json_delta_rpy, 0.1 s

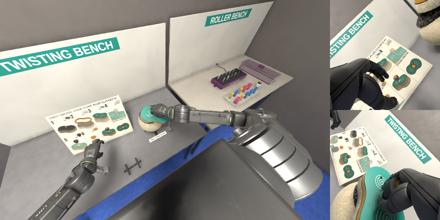R 463 -190 260, 40 5 -92, 81 46 38, 21, tips 13 30 102, 17 64 105, 4 63 104, -11 67 102, -23 70 92. L 469 150 191, 43 -7 -90, -84 32 -43, 41, tips 12 -12 104, 20 -66 106, 5 -67 105, -8 -34 55, -18 -33 50. Base. Head -31 52. Camera 115 -39 790, 53 -32 -79, -52 -85 0

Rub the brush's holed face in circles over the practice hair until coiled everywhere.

{"right": {"position": {"x": 3.9, "y": 10.0, "z": 1.9}, "rotation": {"roll": 0.7, "pitch": -0.2, "yaw": -0.4}, "grip": 0.06, "ring": {"ring_x": 0.0, "ring_y": -3.3, "ring_z": 0.0}}, "left": {"grip": 0.52}}
